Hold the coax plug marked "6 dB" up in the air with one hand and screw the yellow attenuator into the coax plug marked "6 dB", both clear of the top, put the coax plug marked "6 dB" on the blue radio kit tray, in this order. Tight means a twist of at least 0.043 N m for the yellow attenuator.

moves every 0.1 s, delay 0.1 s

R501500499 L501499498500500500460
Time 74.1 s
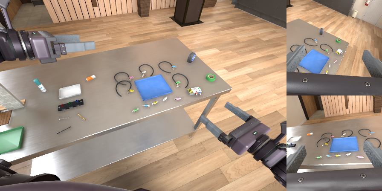C550 R555596310453515587588508546110e558626196 L455554344577526558563479426110e379592261

L502502499499499499460
L504505501497497498460
L507511503494493497500
R501499498 L511517505490490495460
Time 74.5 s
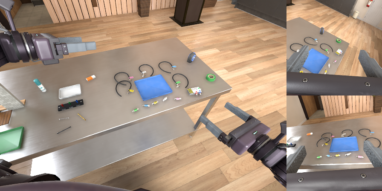C550 R555597310453515587588508546110e558626196 L457557345574527561567473431081e379593260

L513521506488488494460
L513522506489488494464
L512523506489488493500
L512522506488487493500
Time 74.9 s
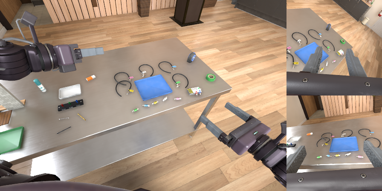C550 R555596310453515587588508546110e558626196 L462567348565532569574455450034e379594260

L512522506488487494500
L512522506488488494500
L512522506488488493500
L512522505488488493500
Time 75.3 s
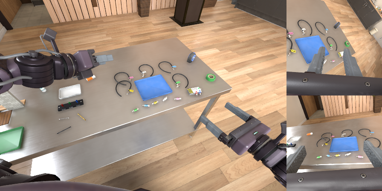C550 R555596310453515587588508546110e558626196 L467577352555539574576440475034e377588263

L513522505489488494500
L513522505489488494500
L511523505488487493500e503483526
L510523506488487493500e515508529
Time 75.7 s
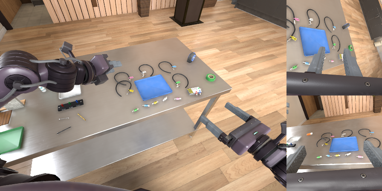C550 R555596310453515587588508546110e558626196 L473588355545548575572430502034e376577273

L512523505488488494500
L513524504488489494500
L513524504488488493500
L513523503488488494500
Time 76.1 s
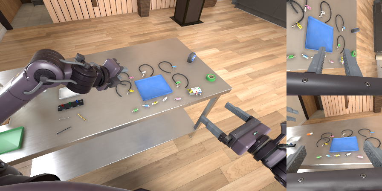C550 R555597310453515587588508546110e558626196 L478599357536558573561426528034e387588285

L514522503488488494500e524507526
L513523504488488493500e518495524
L512523505488488493500e516492522
L512522504488488494500e517493521
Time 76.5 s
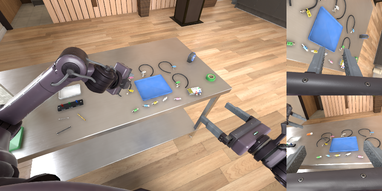C550 R555596310453515587588508546110e558626196 L483609360529568567547428552034e396588295

L512522504488488494500e518493520
L513523503488488493500e516493517
L513522503488488493500e516492516
L513522503488488493500e517489516
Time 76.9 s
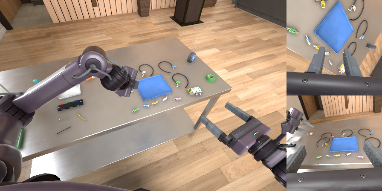C550 R555596310453515587588508546110e557626196 L489620362525577559528436572034e403585303

L513522504488488493500e515490515
L512522504488488493500e516491513
L513522503488488494500e516497511
L513522503488488493500e519503508
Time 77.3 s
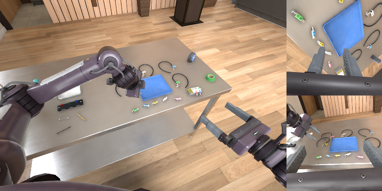C550 R555596310453515587588508546110e557626196 L495630364522585548508449586034e410581308

L513521504488488493500
L513522503488488494500
L514522503488488494500
L514521503489487493500
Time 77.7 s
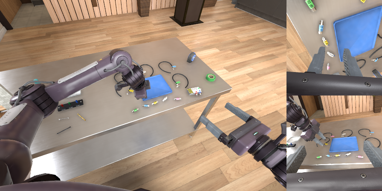C550 R555596310453515587588508546110e557626196 L501640366523591535486467593034e419585311

L513521503489487493500
L513521503488488493500
L514521504488488493500
L513521504489488493500
